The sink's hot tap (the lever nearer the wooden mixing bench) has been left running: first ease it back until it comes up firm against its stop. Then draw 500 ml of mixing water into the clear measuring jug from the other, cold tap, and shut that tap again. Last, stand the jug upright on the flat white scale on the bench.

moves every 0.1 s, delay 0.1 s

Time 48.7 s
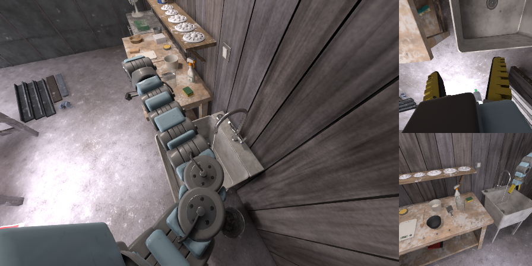C558 R437643375498600500556502417092e470577327

hold
R500497500
R500492500e500492500
R500484501e499483501
R500478501e499476501
R500474500e501475500
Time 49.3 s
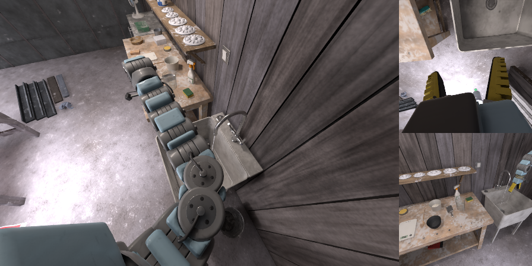C558 R437643375498600500556502417092e469578327

R501471500e501475500
R500473500e500476500
R500477500e499476501
R500478500e499477501
R500478500e500478500
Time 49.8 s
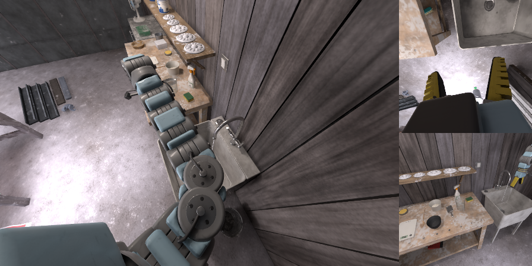C558 R437642376498600500556502417092e470577327

R500483500e500480500
R500490500e500487500
hold
hold
hold
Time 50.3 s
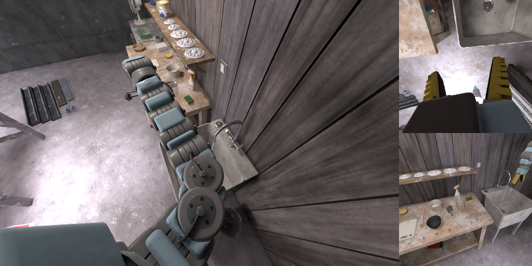C558 R437643375498600500556502417092e470577327

hold
hold
B500506495
B500517486
B500530475
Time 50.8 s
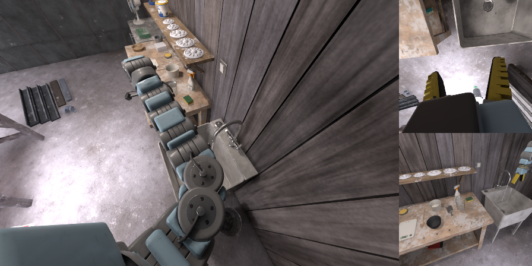C558 R437643375498600500556502417092e470576327

B499542465
B498551458
B497558453
B494561450
R500500500 B491561450
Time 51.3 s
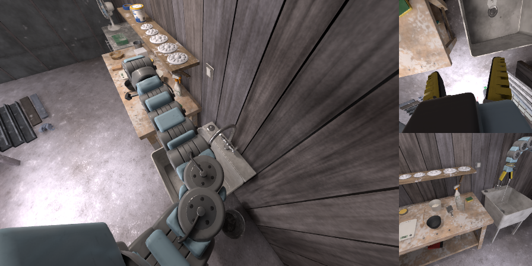C558 R437643376498600501556502417092e470577327

B489558451
B489551456
B489543463
B490532472
B494521482
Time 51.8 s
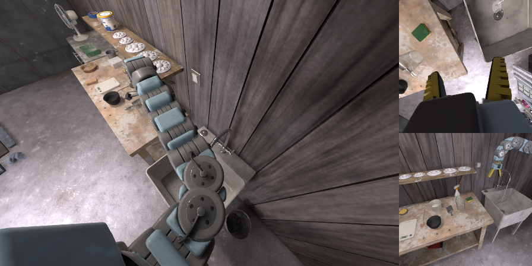C558 R437643376497600500556502417092e470577327

B498509492
hold
hold
hold
hold
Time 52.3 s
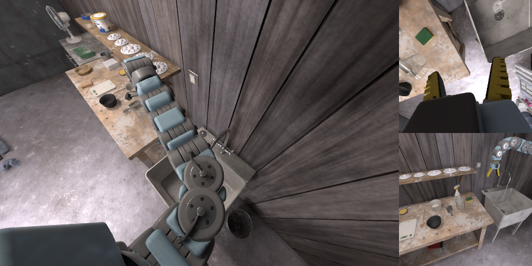C558 R437643375498600500556502417092e470577327

hold
R498495508503497500500
R495490517506494501494
R493486526510491502500
R495485531512489502491
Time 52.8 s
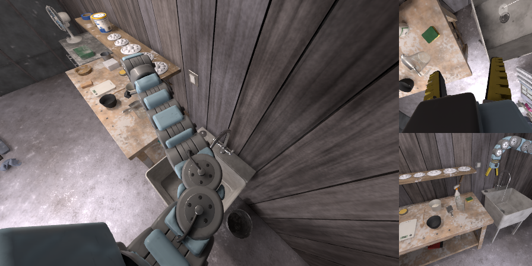C558 R435639383496600509562510422086e469574329

R504489533513489499500
R514495532514491497493
R516501519510495497500
R513505507505498497500
R511506502502499498500
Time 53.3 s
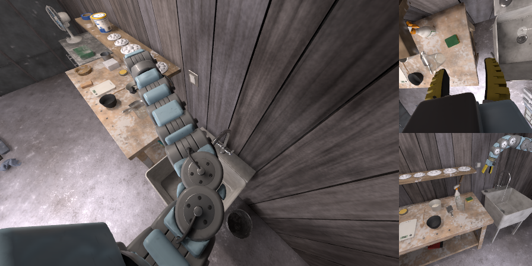C558 R440637395498597526573519434073e471572329

R511506501502499498500
R512507501502500498500
R511507500501500498500
R510506501501499497500
R509506501501499497500
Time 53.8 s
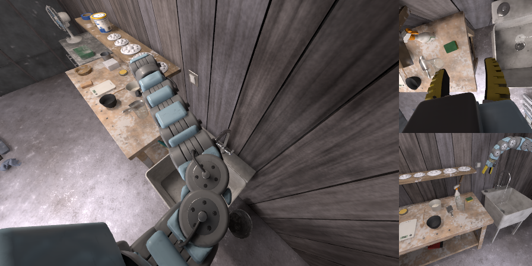C558 R447641396502596528575518436073e473572328

R510507500501500498495
R513509497501501498500
R513510494500501497500
R514509494501501497500e462568482
R521513493500503496500e461557481
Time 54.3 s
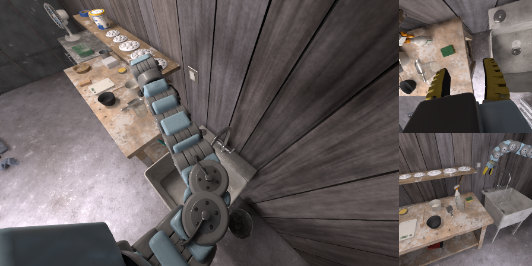C558 R449638396504595531577517438068e472583326

R530526488498505496500e466555480
R535539482497506495495e469557479
R541543477496506493500e468555477
R544540475497505491500e467549476
R545538471497504489500e466544476
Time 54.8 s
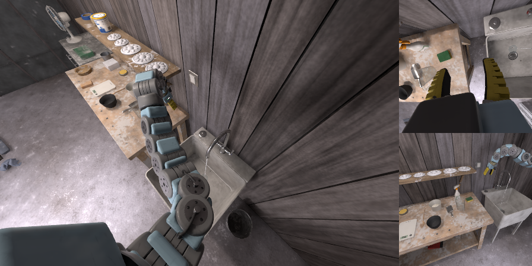C558 R463652391513595529575510435068e460604318

R545537466496504487500e465542477
R542532466496503486500e469540480
R539527468496502486490e479533482
R538526466495502486485e485529483
R537525466495502486500
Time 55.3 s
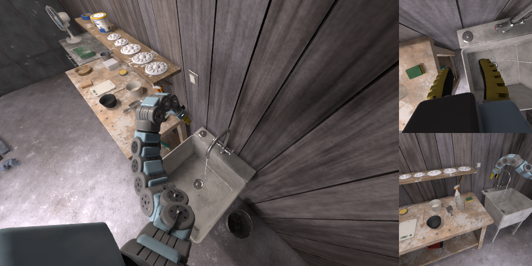C558 R484667375532592523573492432050e448623307

R536525467496501486492
R539525471497500484500
R541528476499498484495
R540532486501496484500
R537538492502495486500
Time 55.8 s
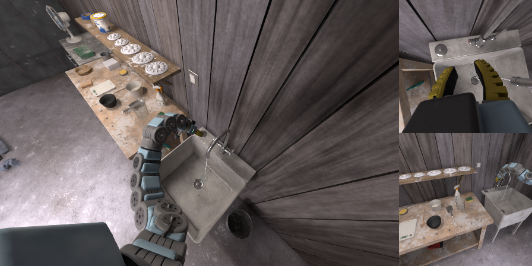C558 R507684361556580522569469435039e448641296

R532539498504493490500
R525538500504493494500
R518530500504495497500
R511519500503497499500
R505510499
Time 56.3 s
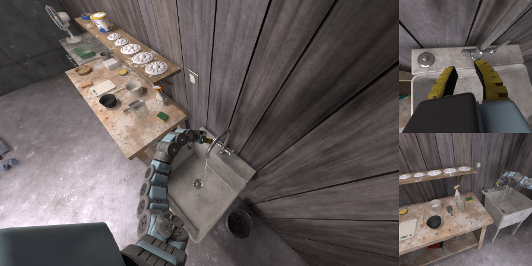C558 R518700361560574531572467439039e455655289

hold
hold
R510505505
R519511509
R524514511
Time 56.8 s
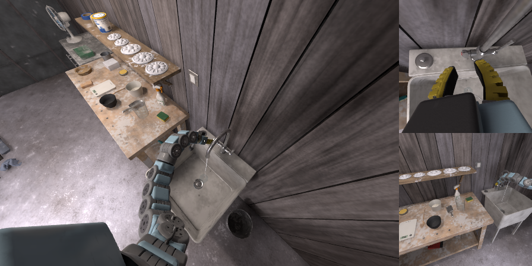C558 R523703364560574531572467439039e460657291

R520518510
R517517509
R511516506
R505510503
hold
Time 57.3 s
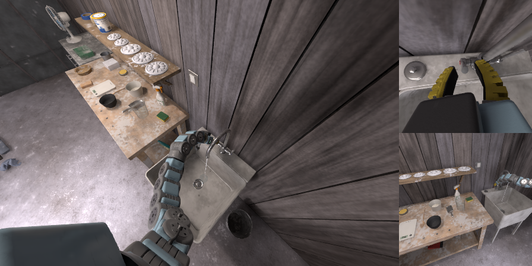C558 R529711367560574531572467439039e469660294

hold
R500500500500500501461
hold
hold
hold
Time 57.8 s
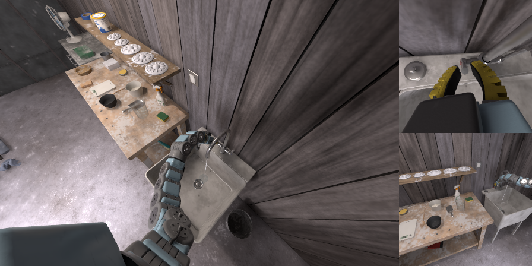C558 R529711367559574531572468439009e469660294

hold
hold
hold
hold
R503500502497500502500
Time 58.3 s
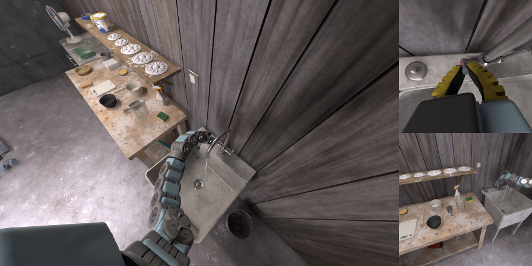C558 R529711367559574531572468439006e469660294

R506498506495500504500
R509497509495500505500
R510497510495500505500
R510497510496500505500
R510498509497500504500
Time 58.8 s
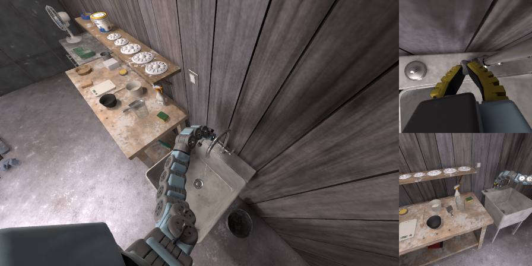C558 R533709371551583523576469443006e478653303

R510499508497500503500
R510500509
R510500510500501500500
R509501508
R507501506
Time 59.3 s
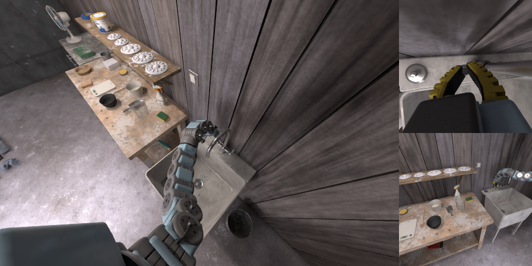C558 R536709374548586519577470443008e485649308

hold
hold
hold
R504500503
R502499501501500498524
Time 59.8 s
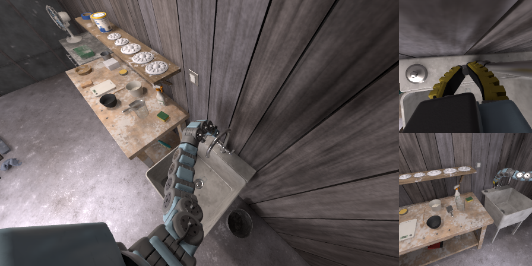C558 R535709374548586520577470443008e485649308

hold
R501501500
hold
R499499499500500500503
R497489498
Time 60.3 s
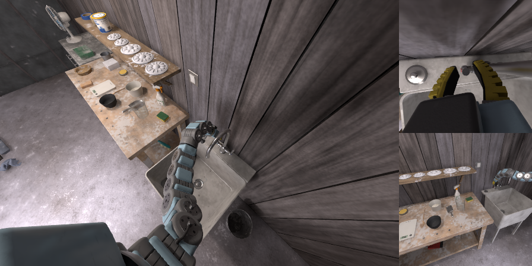C558 R536709374549585520576470443037e484650307

R490479495500499500503
R475477492502498502500
R461481489502496503500
R453486488503495504500
R448490489503495505505e456490480
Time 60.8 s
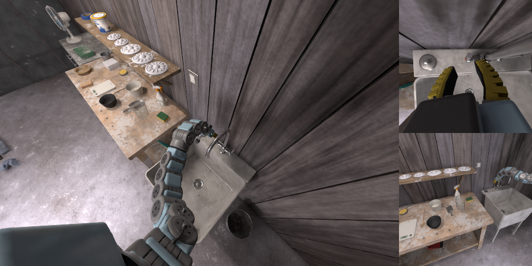C558 R520698369543586527581476447041e467647300

R447492492503495505500
R445493496503495505500
R445493500504493506500e469497484
R445493503505491508503e474499483
R444495505505491508500e477499485
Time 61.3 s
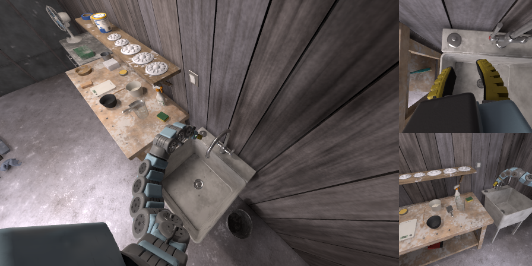C558 R491694367528588539590490457051e448643290

R444495507506492508500e480501487
R445495508506492508500e481499488
R445495508505492507503e482499489
R445494508505492507500e484499490
R447494508506491507500e488504491
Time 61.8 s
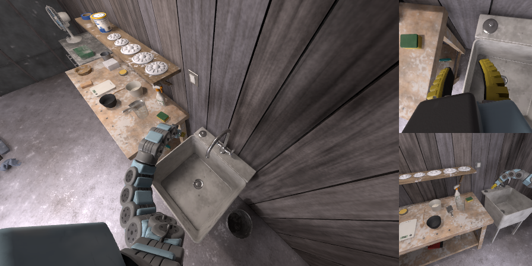C558 R461691371509586551595507470055e438643284

R449495507505492507500e488502492
R454495506505493507500
R465496505504494506500
R478498503503496504500e497502497
R490498502e500504499
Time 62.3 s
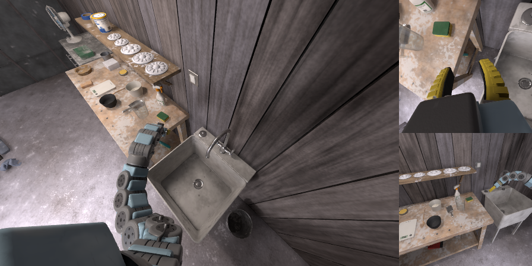C558 R439688374494582557597519483055e433643281

hold
hold
hold
hold
hold
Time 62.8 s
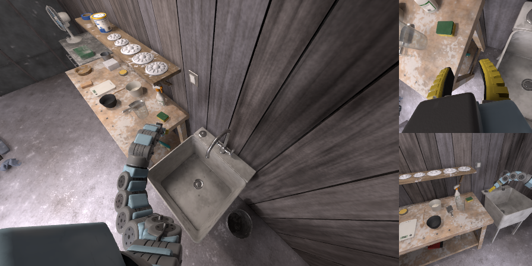C558 R438688374493581558597520483055e433644281

B499502500
B496510500
B492521500
B488533499
B485543499
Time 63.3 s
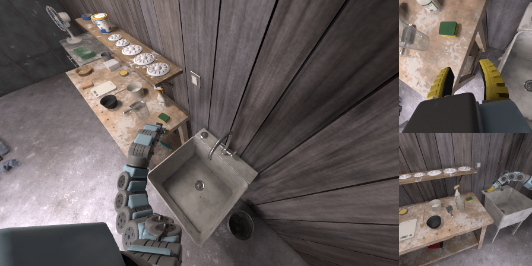C558 R439688374493581558597520483055e435644279

B482550499
B479556499
B478559499
B478560499
B479558499
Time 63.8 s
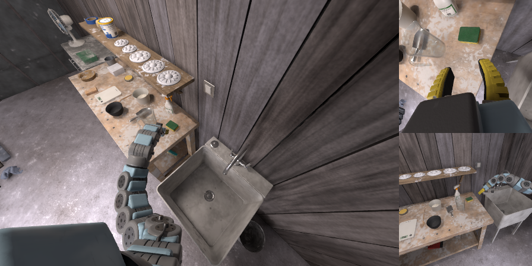C558 R438688374493581558597520483055e436644278

B480554499
B482549499
B485542499
B488532499
B492521499
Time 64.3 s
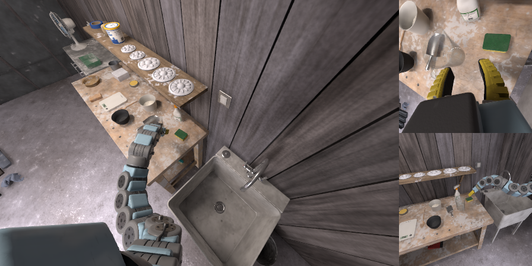C558 R438688374493581558597520483055e433644281

B496510500
hold
hold
hold
hold
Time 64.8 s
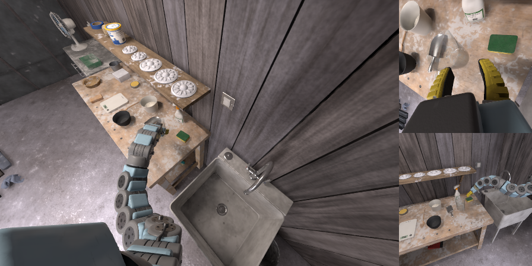C558 R438688374493581558597520483055e433644281

hold
R498501509500501500500
R497502520500502500500
R496503530500503500500
R495506534500504500500
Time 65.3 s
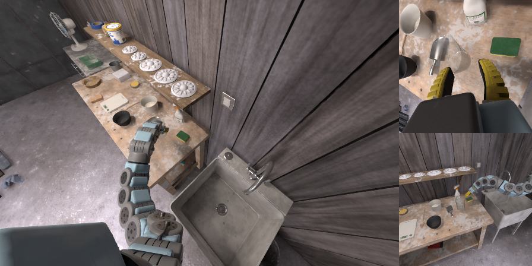C558 R437690384496582558596519479055e436644288

R497513530
R498521521501501501500
R500525512
R500526505
R500522501
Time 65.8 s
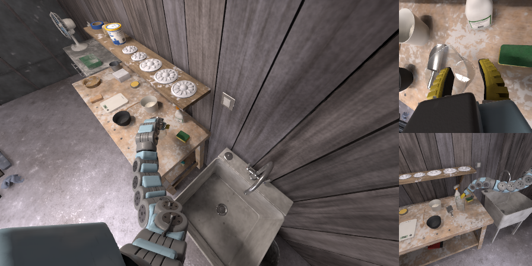C558 R435701392498582558596519477055e443647298

R500518500500500501500
R501509500
hold
R500500500
R500500500500500500460
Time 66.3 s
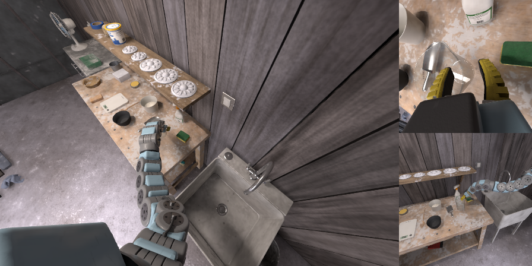C558 R436706392497582558595520477055e445650298

R500500500500500500460
R500499500500500500460
R500500500500500500460
R500500501500500500477
hold
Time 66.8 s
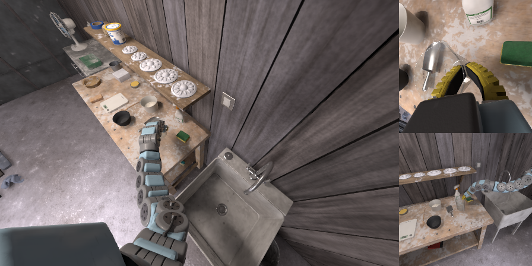C558 R436706392497582558595519477001e445649298

hold
hold
R500489500
R501477499
R505469495
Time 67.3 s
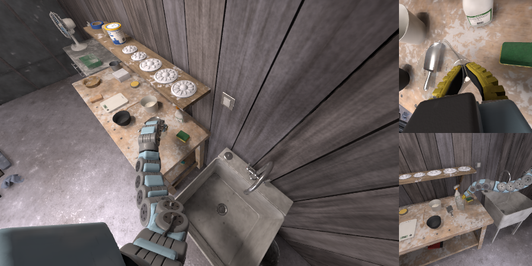C558 R436699392497582558595520477001e444647297

R511470488500500500500
R513477486
R513488487
R507494493
hold
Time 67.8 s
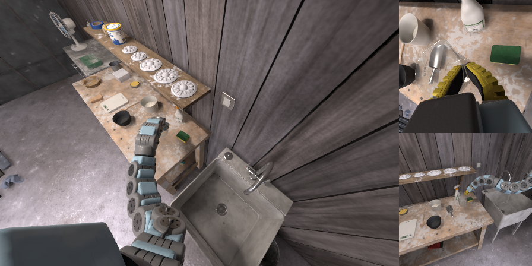C558 R442690386497581558595520477001e440644291

hold
hold
B501499500
B503493500
B506483500
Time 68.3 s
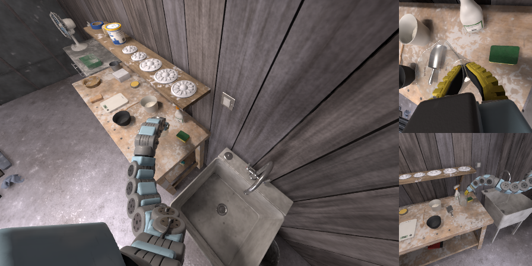C558 R442690386497581558595519477001e440644292

B510472500
B514462500
B518453501
B520446501
B521442500
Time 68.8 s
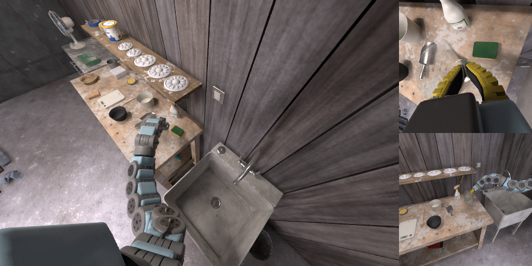C558 R442690386497582558595519477001e437644294

B522441500
B522442501
B520445501
B518451500
B516459500
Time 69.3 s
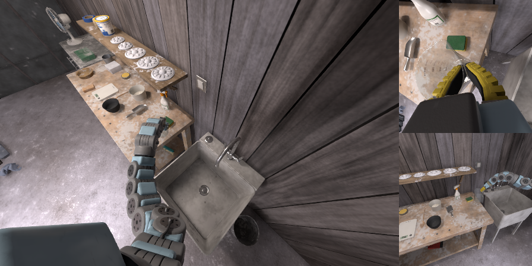C558 R442690386497582558595519477001e438644293

B512468500
B507479500
B503491500
hold
hold
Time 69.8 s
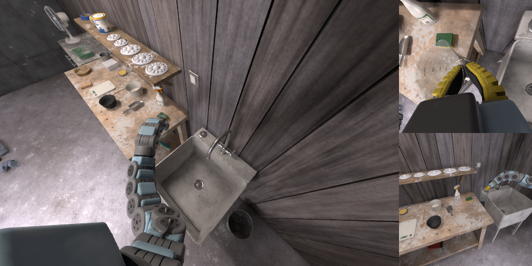C558 R442690386497582558595519477001e440644291

hold
hold
hold
R507501492500501500500
R516502482500503500500
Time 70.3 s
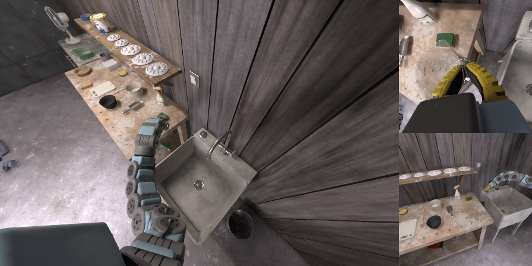C558 R443690385497581558595520477001e440644290

R525505472500504500500
R532505466500505500500
R536506461499506499500
R537507459499507499500
R538506460499507499500
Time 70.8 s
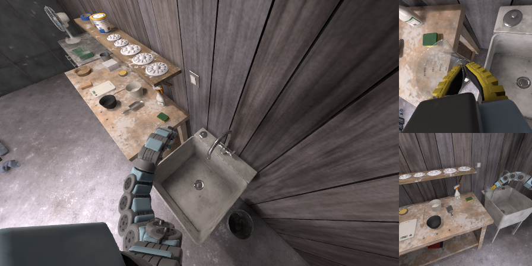C558 R462693363502581558592521467001e439648275

R539506460499507499500
R538506461500507499500
R537510461499507499500
R538515463499507499500
R537521466499506499500
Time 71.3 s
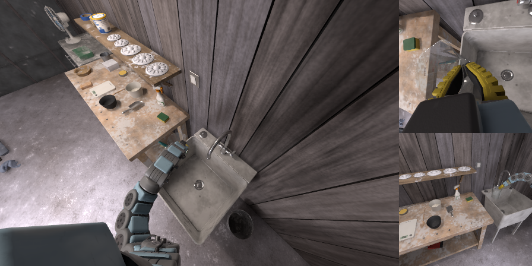C558 R483699342510581557588520457001e443653261

R535528469500505500500
R532535473500504500500
R530539477499504500500
R529542480499504500500
R529542482500503500500
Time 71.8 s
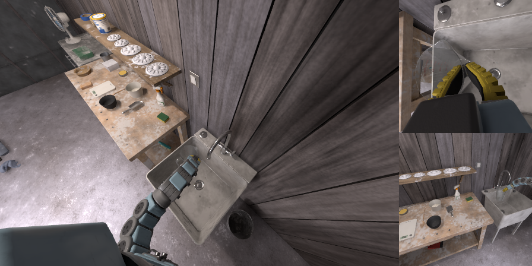C558 R499717331514581556584520450001e451664252

R528543481500503500500
R528542480500503500500
R528543480500503500500
R528543481500504501500
R527544483499504501500
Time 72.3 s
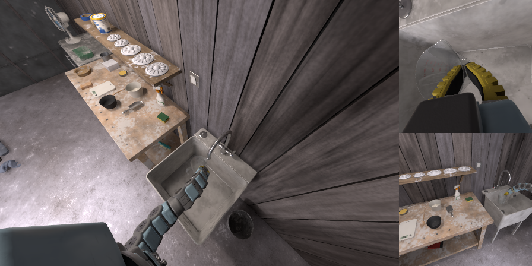C558 R516744320518581556581520445001e462678246

R526545485499503500500
R523546488500503500500
R518548491
R515547497
R511542500
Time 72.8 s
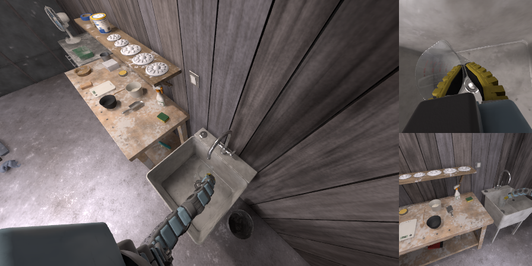C558 R527771317520581555579520442001e478690243

R507537502
R505532503
R504525503
R501520501
R500516500
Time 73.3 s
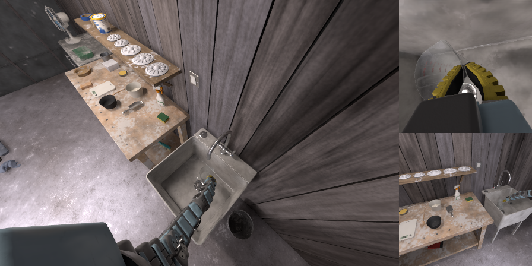C558 R529786318520581555579520442001e491694248

R500512500
R500508498
hold
hold
hold
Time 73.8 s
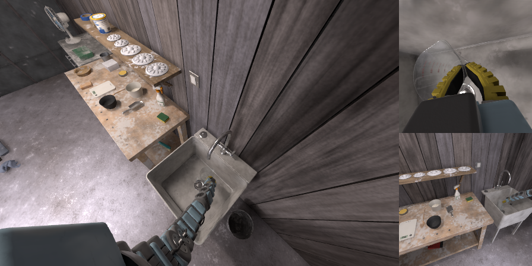C558 R529788318520581555579520442001e494694250

R500501500499500500538
hold
hold
hold
hold
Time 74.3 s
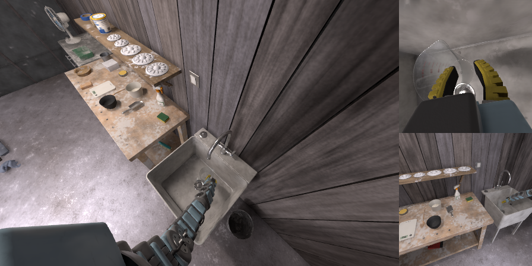C558 R529789318520582554579519442045e494694250

hold
R499496501
R499485501
R500475500501500500504
R500468499
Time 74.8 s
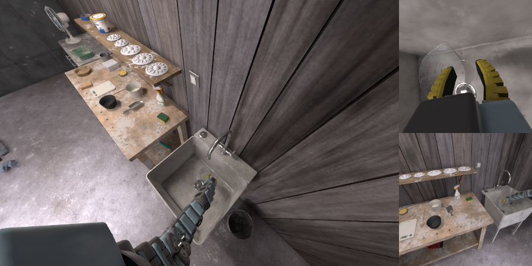C558 R529782318520582554579519442048e489693248

R500464500e476491494
R502466500499496497500
R503472500498491494500
R504476499498488492500
R504478499498486491500
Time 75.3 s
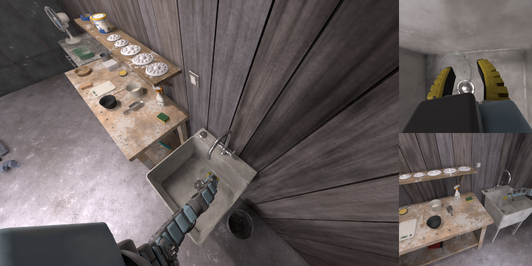C558 R530764317520582554588510453050e481689244

R504480499497485490497
R505479501497485490500
R505479500497485490500
R506478499497485490500
R505479499496485490500
